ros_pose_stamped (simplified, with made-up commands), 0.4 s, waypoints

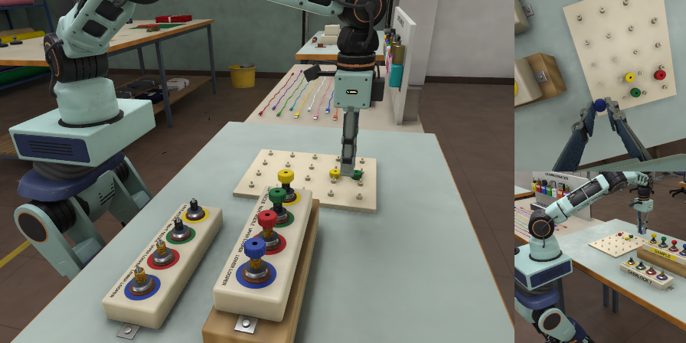R 646 -46 957, 1 0 -100, 3 100 1, 24. Base. Camera 661 -720 1277, -26 85 -46, 96 27 -3
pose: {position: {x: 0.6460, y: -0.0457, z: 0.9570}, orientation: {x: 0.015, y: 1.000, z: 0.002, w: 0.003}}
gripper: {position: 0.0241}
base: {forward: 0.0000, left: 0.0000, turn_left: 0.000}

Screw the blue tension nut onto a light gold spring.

pose: {position: {x: 0.6074, y: -0.0970, z: 1.0259}, orientation: {x: 0.011, y: 1.000, z: 0.002, w: 0.000}}
gripper: {position: 0.0000}
